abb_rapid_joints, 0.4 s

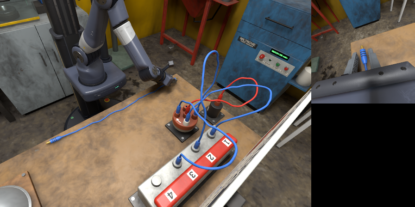R joints -20 36 107 81 51 48, 405 311 23, 0 82 -57, 100 -2 -3, 28. Torso joints 391. Base. Camera 886 -295 661, -47 48 -74, 66 75 7
MoveAbsJ [-20.2,36.1,107.0,81.4,51.4,48.1], vmax, fine, tool0;
g_MoveTo 28.4;
Set_torso [390.7];
Set_base [0.0,0.0,0.0];

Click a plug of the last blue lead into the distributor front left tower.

MoveAbsJ [-21.0,36.9,107.1,82.8,50.5,46.6], vmax, fine, tool0;
g_MoveTo 28.9;
Set_base [-0.1,0.0,0.0];
